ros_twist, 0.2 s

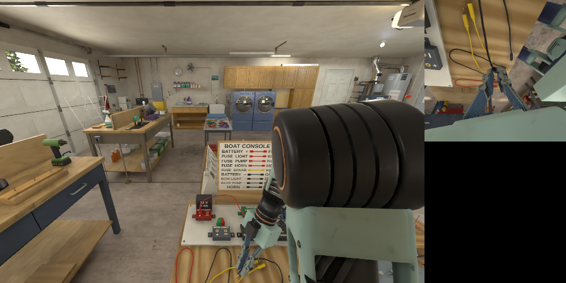R 340 37 131, -18 32 -93, -88 -48 0, 10. Base. Camera 13 136 683, 94 1 -34, 1 -100 0

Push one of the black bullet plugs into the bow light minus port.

twist: {linear: {x: 0.086, y: 0.015, z: 0.053}, angular: {x: -0.41, y: -0.28, z: 0.51}}
gripper: {position: 0.000}
cmd_vel: {linear: {x: 0.000, y: 0.000}, angular: {z: 0.00}}
